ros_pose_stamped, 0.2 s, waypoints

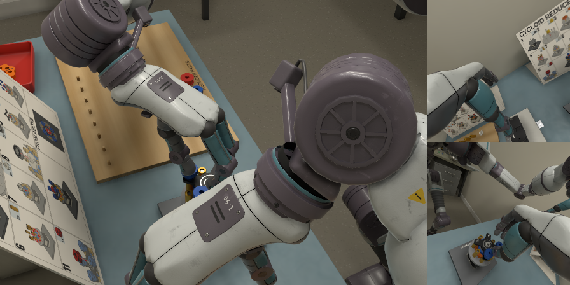R 642 41 953, -13 18 -98, -55 81 22, 29, tips 21 34 153, 34 83 154, 9 83 154. L 734 276 1047, 0 0 -100, -100 0 0, 119, tips 22 14 152, 30 -130 154, 6 -130 154. Camera 824 529 1538, -27 -65 -72, -93 37 1
right_pose: {position: {x: 0.6415, y: 0.0415, z: 0.9531}, orientation: {x: 0.294, y: -0.949, z: -0.106, w: 0.034}}
right_gripper: {position: 0.0288}
right_thumb: {thumb_x: 0.0207, thumb_y: 0.0339, thumb_z: 0.1528}
right_index: {index_x: 0.0340, index_y: 0.0827, index_z: 0.1545}
right_middle: {middle_x: 0.0092, middle_y: 0.0835, middle_z: 0.1543}
left_pose: {position: {x: 0.7341, y: 0.2762, z: 1.0472}, orientation: {x: -0.707, y: 0.707, z: 0.000, w: 0.000}}
left_gripper: {position: 0.1190}
left_thumb: {thumb_x: 0.0216, thumb_y: 0.0136, thumb_z: 0.1519}
left_index: {index_x: 0.0299, index_y: -0.1296, index_z: 0.1536}
left_middle: {middle_x: 0.0058, middle_y: -0.1301, middle_z: 0.1545}

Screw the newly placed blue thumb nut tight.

right_pose: {position: {x: 0.6511, y: 0.0131, z: 0.9487}, orientation: {x: 0.295, y: -0.955, z: -0.024, w: 0.010}}
right_gripper: {position: 0.0292}
right_thumb: {thumb_x: 0.0209, thumb_y: 0.0323, thumb_z: 0.1527}
right_middle: {middle_x: 0.0086, middle_y: 0.0832, middle_z: 0.1543}
left_pose: {position: {x: 0.7341, y: 0.2762, z: 1.0470}, orientation: {x: -0.707, y: 0.707, z: 0.000, w: 0.000}}
